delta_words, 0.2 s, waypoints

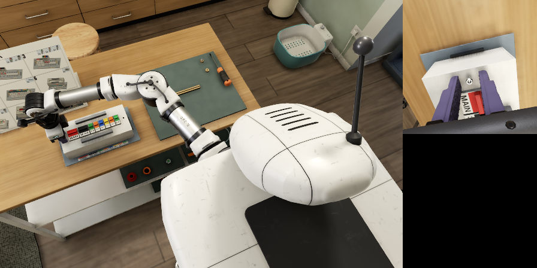R -441 1035 481, 1 100 1, -42 0 91, 26. Base. Camera 1118, 7 89 44, 100 -8 0

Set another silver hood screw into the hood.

R right 13 up 21 away 11 open 1 B500500500
